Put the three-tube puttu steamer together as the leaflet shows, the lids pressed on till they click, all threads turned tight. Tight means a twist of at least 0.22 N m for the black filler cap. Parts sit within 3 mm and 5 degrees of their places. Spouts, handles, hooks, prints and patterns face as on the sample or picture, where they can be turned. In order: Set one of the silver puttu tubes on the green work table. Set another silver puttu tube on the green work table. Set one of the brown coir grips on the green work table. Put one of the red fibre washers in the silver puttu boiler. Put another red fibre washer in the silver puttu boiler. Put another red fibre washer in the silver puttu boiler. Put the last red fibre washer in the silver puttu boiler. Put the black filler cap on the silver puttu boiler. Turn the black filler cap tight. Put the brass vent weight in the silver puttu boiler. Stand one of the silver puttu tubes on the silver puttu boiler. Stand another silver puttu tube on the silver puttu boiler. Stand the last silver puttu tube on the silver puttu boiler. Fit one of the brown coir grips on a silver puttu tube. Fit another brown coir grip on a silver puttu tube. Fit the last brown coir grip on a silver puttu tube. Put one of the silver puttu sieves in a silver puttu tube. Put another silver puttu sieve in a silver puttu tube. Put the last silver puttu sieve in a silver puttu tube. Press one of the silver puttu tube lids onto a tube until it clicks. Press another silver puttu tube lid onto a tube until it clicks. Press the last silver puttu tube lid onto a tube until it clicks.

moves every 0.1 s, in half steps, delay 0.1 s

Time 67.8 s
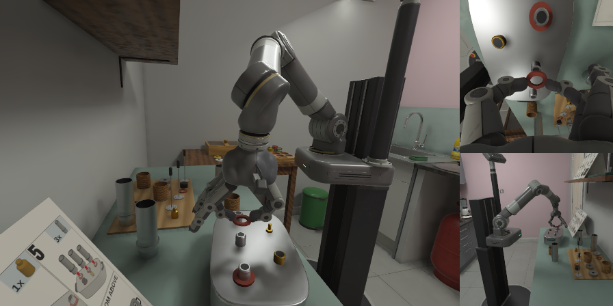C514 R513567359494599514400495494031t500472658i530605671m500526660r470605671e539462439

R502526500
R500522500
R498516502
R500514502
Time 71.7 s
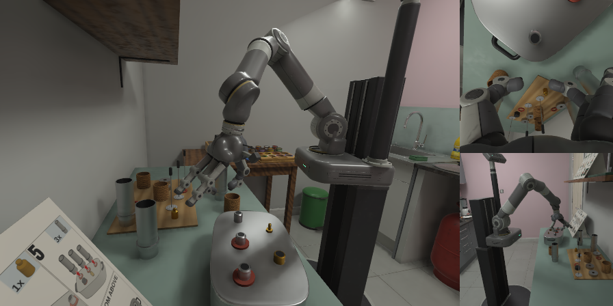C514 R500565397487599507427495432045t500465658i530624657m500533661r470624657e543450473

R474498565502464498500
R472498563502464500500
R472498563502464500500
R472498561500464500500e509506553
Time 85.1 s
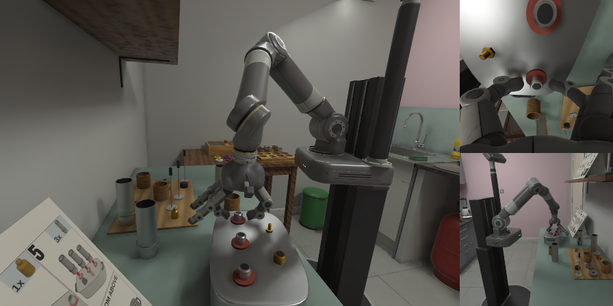C514 R512579384497599513400497495045t500465658i530622660m500533660r470625657e537458455

R494432505502478500500
R485426508502470500500
R471430515502466500500
R458442520502464500500
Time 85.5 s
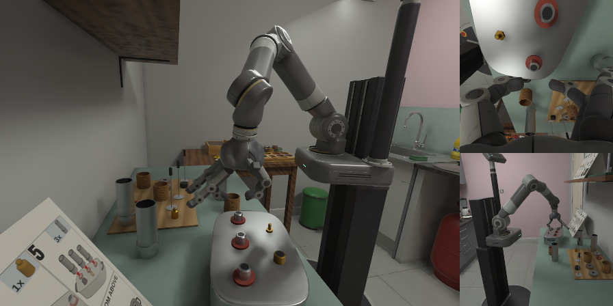C514 R510564385494599513403497477045t500465658i530622659m500533660r470625657e542452459

R450454525502464500500e505492528
R445468530502464502500e499498528
R439480530502462502500e494502525
R439488532502462502500e492506523
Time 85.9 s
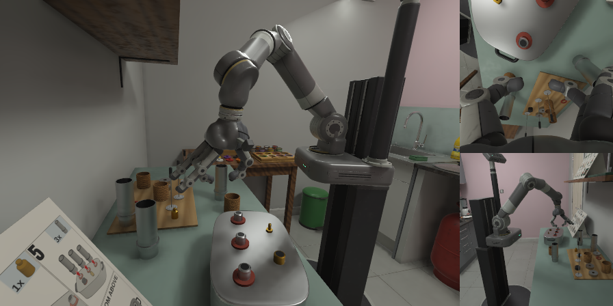C514 R498555391489599512413497450045t500465658i530622659m500533660r470625657e544449465

R439494532502464502500
R441498532502464502500
R443500530502464502500
R443502530500464502500
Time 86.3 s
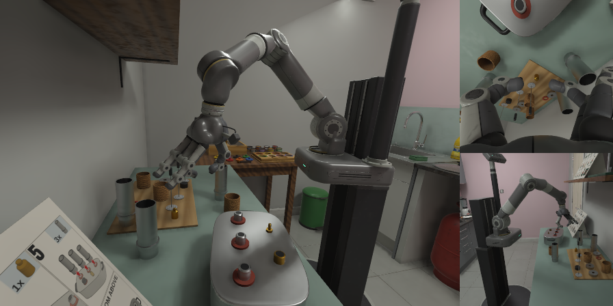C514 R485553398486598510431497428045t500465658i530622659m500533660r470625657e542451471

R445504532500464502500
R445502534500464504500
R445502532500464504500e485516534
R445504534500462502500
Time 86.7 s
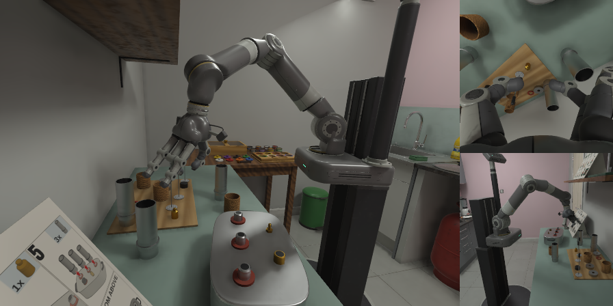C514 R472554405482598506454497411045t500465658i530622659m500533660r470625657e540453476

R445506536500464502500
R447506535500464502500
R449504533500464502500
R447508535500464504500
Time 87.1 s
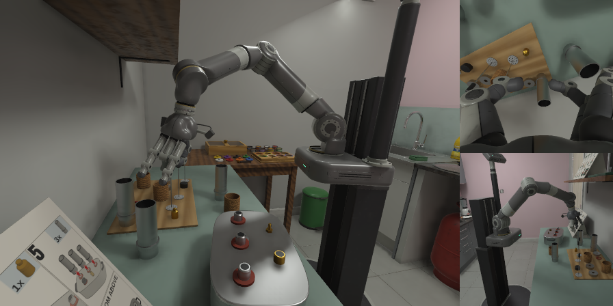C514 R460555413480598500482496402045t500465658i530622659m500533660r470624657e536458483

R447510535498464504500
R449512535498464502500
R447514535500464502500e479538532
R447516535500462502500
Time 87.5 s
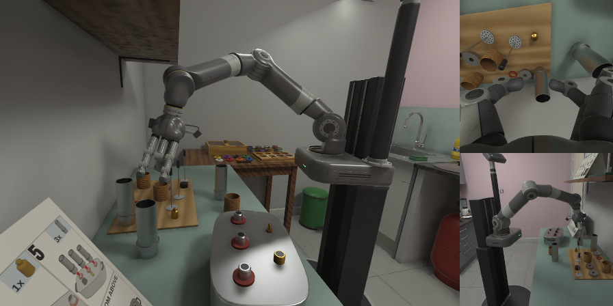C514 R448557420479598494510496401045t500465658i530622659m500533660r470624657e532464490

R447520537500464502500
R449522535498464502500
R447526533498464502500
R445528536498464504500
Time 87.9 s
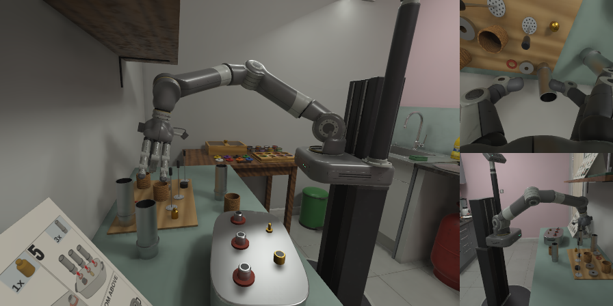C514 R437562428481597487538495408045t500465658i530622659m500533660r470624657e527473495

R447532535498464504500
R447536535498464502500
R447542533500462502500
R449550529500462502500
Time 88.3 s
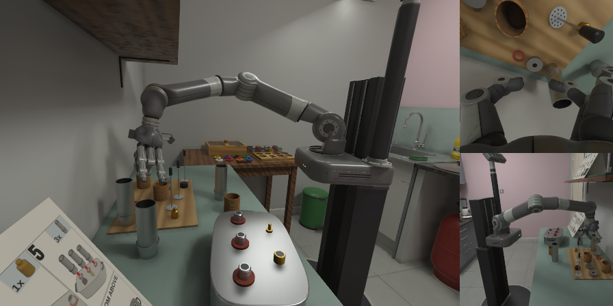C514 R424570436485597481563495422045t500465658i530622659m500533660r470624657e521485497

R452556525498464502500
R462560520498468502500
R473560515498472502500
R485544508500480502500
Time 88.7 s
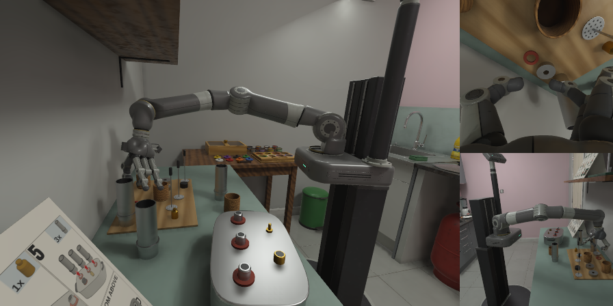C514 R415583441490597476581494442045t500465658i530622659m500533660r470624657e515501492

R494520503
hold
hold
hold
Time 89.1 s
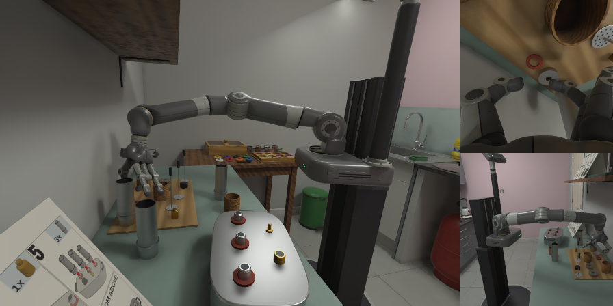C514 R414587441491597476585495447045t500465658i530622659m500533660r470624657e513506490

hold
R500520500t500498500m500501500e499518506
R500540500
R498548500498500500500
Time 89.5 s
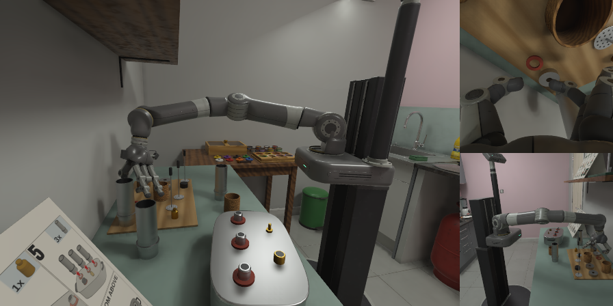C514 R414590442491597476585495447046t500464658i530622659m500534660r470624657e513507490

R500544500
R500538500
R500534500
R500526500
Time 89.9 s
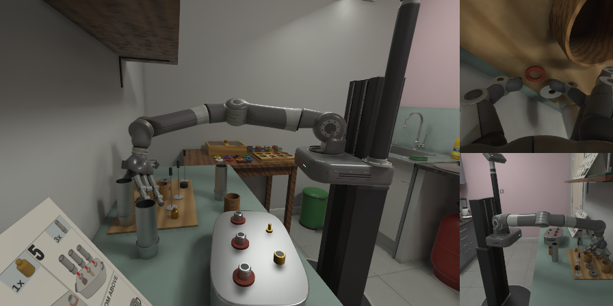C514 R414599442491596475585494447047t500463658i530622659m500534660r470624657e512513491

R500518500
R500510500
hold
R502504500
hold
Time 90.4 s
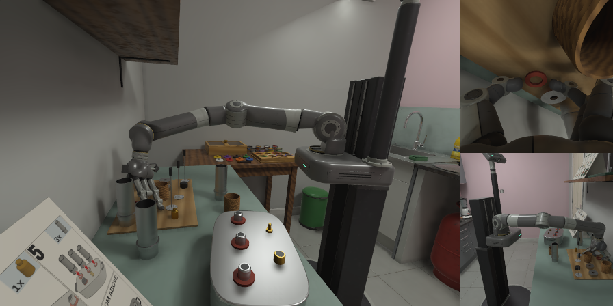C514 R414602442490596475585495447047t500464657i530622659m500534660r470624657e512515490

Rt500503501i500503497m500497500
Rt500511501m500489500
Rm500488500
Ri500503497m500493500
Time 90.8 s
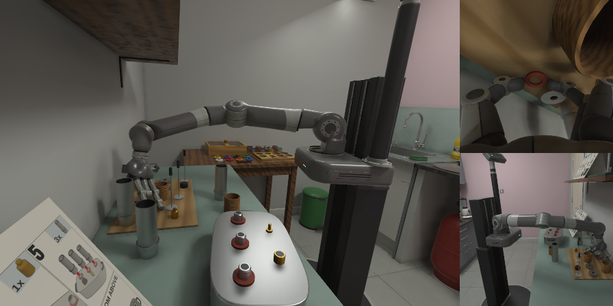C514 R414602442490596475585495447036t500469657i530622660m500528661r470624657e512515490

Rt500501499i500502498m500498498
Rt500502498i500499500m500496497r500496503
Ri500497502m500495497r500494505
Rt500504499i500496503m500493497r500493506
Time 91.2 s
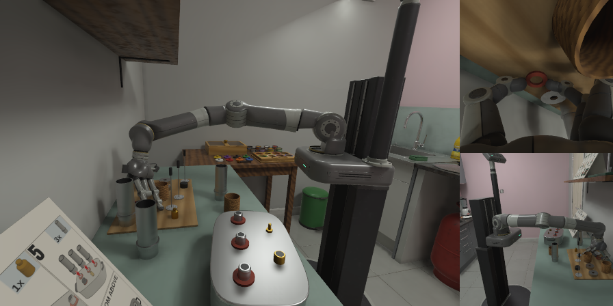C514 R414602442490596475585495447034t500470657i530619662m500527660r470622659e512515490

Ri500495504r500492506
Rt500505498i500494505m500492497r500492506
R498504500i500493505r500492506
R498498500i500493505r500492505
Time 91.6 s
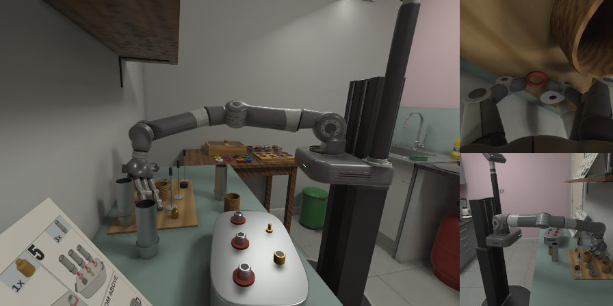C514 R414602441491596475585494447034t500470658i530616664m500527660r470613666e512515490

R498490502i500492506r500492505
R498484502
R500478500i500494504r500494503
R500466500t500504499i500498502m500494498r500495503
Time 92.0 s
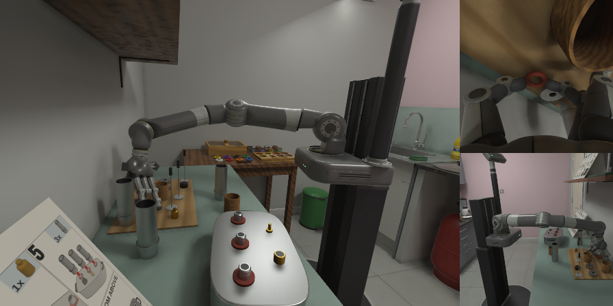C514 R414600442491596475585494447034t500470658i530610669m500527660r470605672e512514490

R500454500t500503499i500501499m500496499r500497501
R500450500i500504497r500500499
R500456500i500505497r500503498
R500474500i500507495r500505497
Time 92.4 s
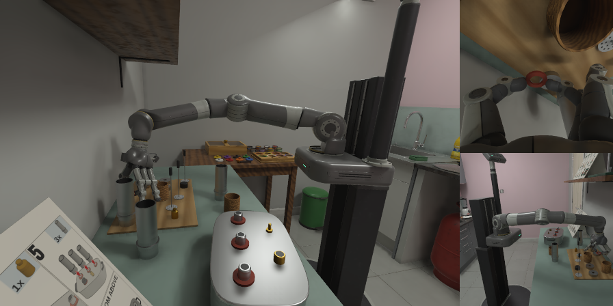C514 R414590442490596475585495447034t500470658i530607671m500527660r470601673e513508491

hold
R500500500
Ri500500499r500502499
R502496498
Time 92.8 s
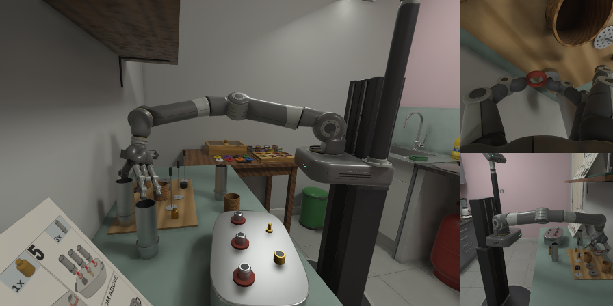C514 R414588442491596475585495447034t500470658i530614666m500527660r470605671e513507491

R513486487i500498501r500502499
R523472472i500495503e507476513
R534460458
R543454449
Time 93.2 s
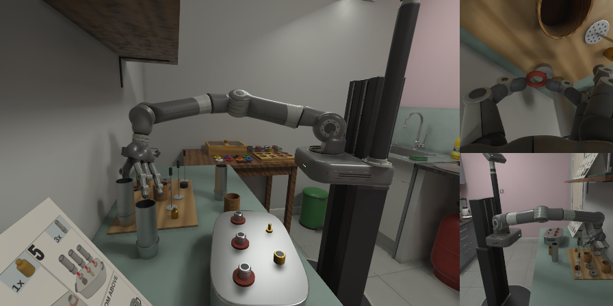C514 R417584437490596475585495447034t500470658i530610668m500527660r470607670e514504492

R556454440
R564452435
R570456437
R576462438t500503499i500497502m500495498r500498501e521454510
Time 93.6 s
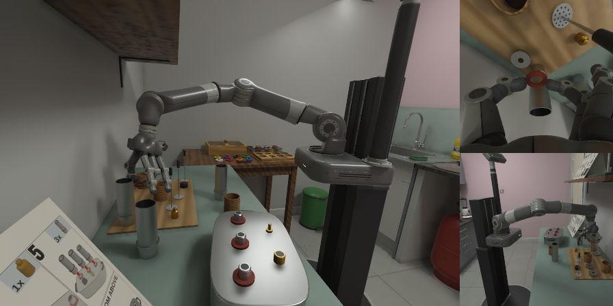C514 R430573424490596475585495447034t500470658i530608669m500527660r470607670e518492494

R583466441t500504499i500495503m500494498r500495503e521458512
R585470445t500504498i500492504m500493497r500493504e523456510
R587474447t500505498i500492504r500492504e523458506
R590478451i500493504m500492497r500494503e522460504
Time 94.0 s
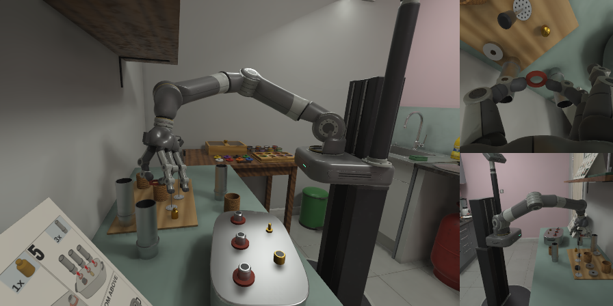C514 R449566411490596475585496447034t500470658i530602673m500527660r470602673e523481497

R592480453i500495503r500495502e522462500
R594482450t500506498m500491497e522464496
R592486451i500498501r500497501e521466492
R592486451e519468488
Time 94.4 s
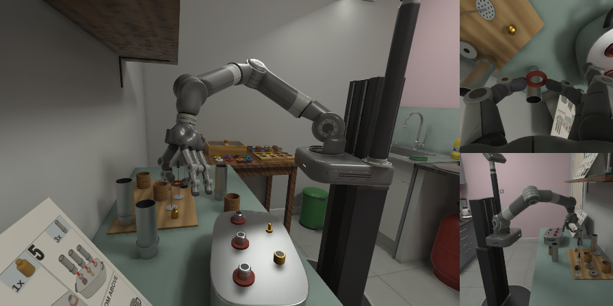C514 R469562400490596475585495447033t500471658i530596676m500527661r470596675e528472497

R592486451500498498500e517470484
R589488449500496500500e514474480
R589490445500488498500
R589490443500480498500t500504498i500499500m500492497
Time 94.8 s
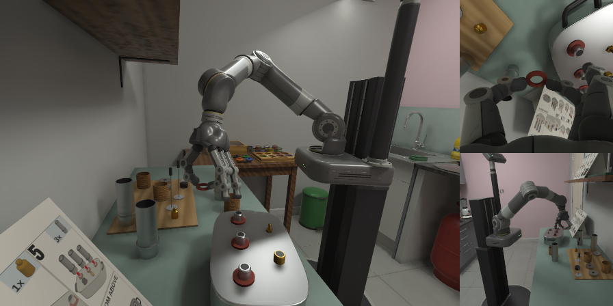C514 R490559388490596475586496449033t500471658i530595676m500527661r470595676e533464493

R585490441500476500500t500503499i500501500m500495498r500501500
R582492435500472500500i500505497m500496498r500506498
R577494430500472498500i500508496r500508496e483508455
R575496426500472498500i500508496r500508496e481514450
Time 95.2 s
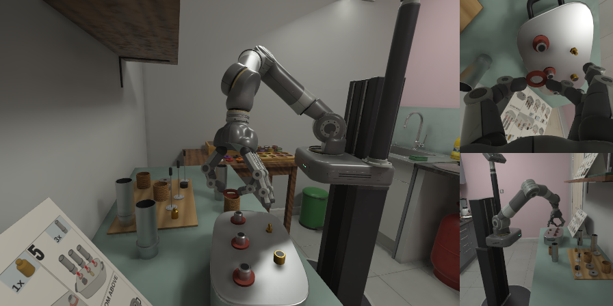C514 R509557374495597474594496466033t500471658i530598675m500527661r470598675e533462486

R571500425500472498500i500507496r500506497
R567502423500474500500
R559508426498476500500i500503498r500503498
R552516433498480498500
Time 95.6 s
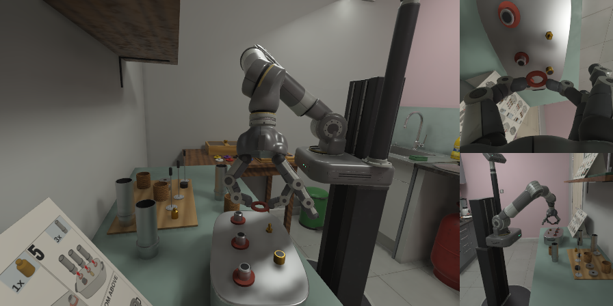C514 R524557357501597474599496487034t500471658i530605671m500528661r470606671e530464472

R539524444500486500500t500503498m500495498r500500499
R528526457500490500500
R516516478
R504504496t500502499
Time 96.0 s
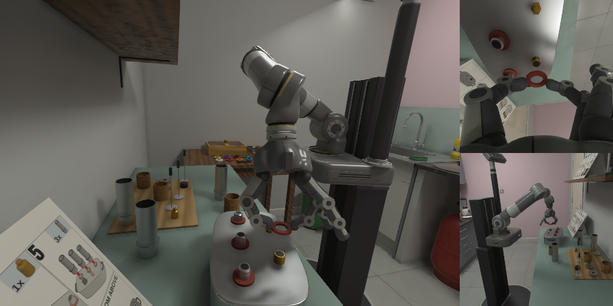C514 R533563346504597475600495497034t500471658i530607670m500528661r470606670e528468459

Rr500501500
hold
R498504500
R498518500e490514499
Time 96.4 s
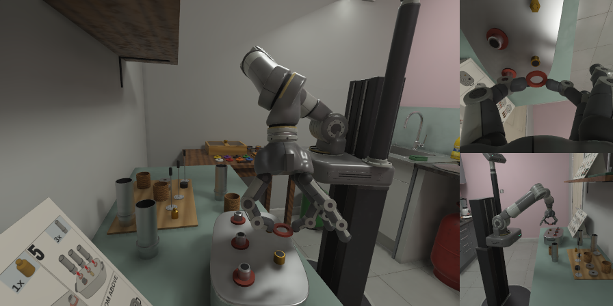C514 R533563345504597474600495497034t500471658i530607670m500528661r470607670e528469458

R500532498
R502538498498500500500
R502534500
R500526502
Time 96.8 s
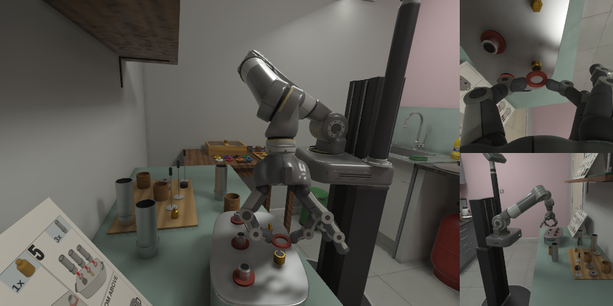C514 R532570345504596474600495497034t500471658i530607670m500527661r470607670e526472457

R500520502
R500518500
R500514500
R500514500
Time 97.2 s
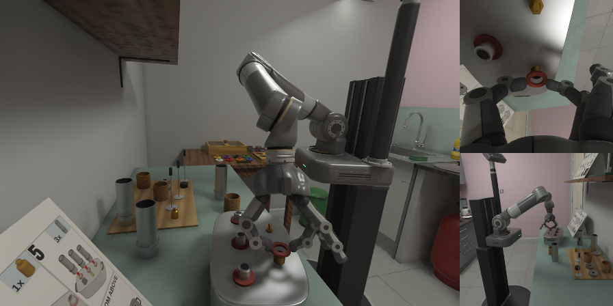C514 R533574345504596474600495497034t500471658i530607670m500527661r470607670e525474456

R500514500
R500514500
R500514502
R500516502
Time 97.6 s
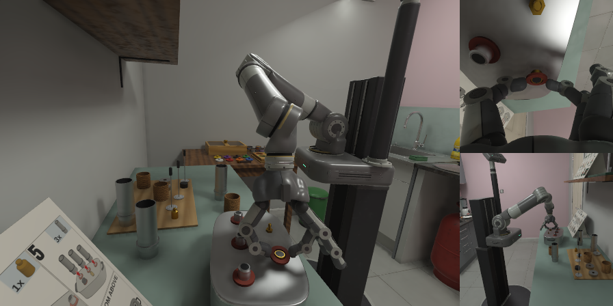C514 R532578345504596473600495497034t500471658i530607670m500527661r470607670e524475456

R500516502
Rt500503499
Ri500497502r500497502
Rt500504499i500494503m500493499r500494503
R500512502i500492504r500492504
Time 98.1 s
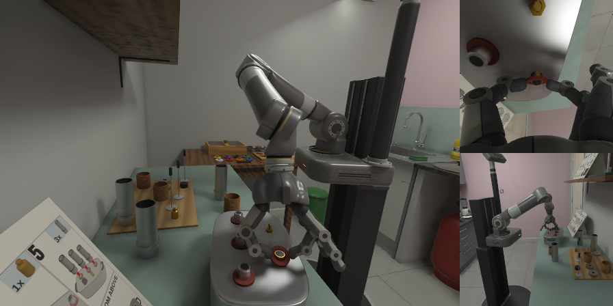C514 R532579345504596473600495497034t500471657i530606670m500528659r470606670e524476455

R500510502500500500500t500505499i500493504m500491499r500493504
R500504502492500501500i500494503r500494503
R500500504482500500500
R498498504474500501500i500497501r500497501e486514558
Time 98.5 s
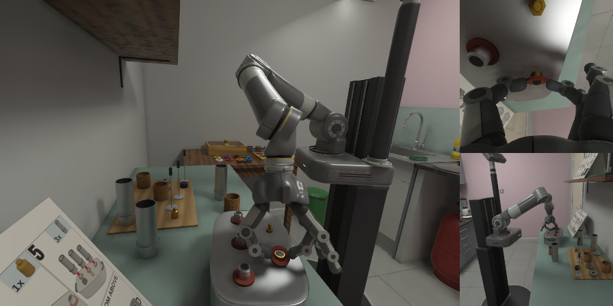C514 R532578345504596471600495497034t500471657i530598675m500528660r470598675e523475457

R498500504472500501500
R500500504482500500500
R500500502
R500500500498500500500m500492496
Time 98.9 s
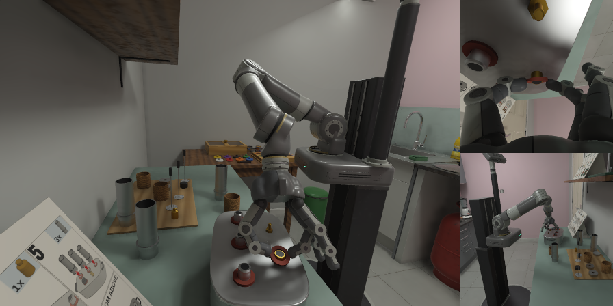C514 R532578346503589455600495498033t500471657i530595676m500528661r470595676e521478467

Rt500502499i500501500m500494497r500501500
Ri500506498m500495497r500506498
Ri500508496r500508496
R498500502i500508496r500508496
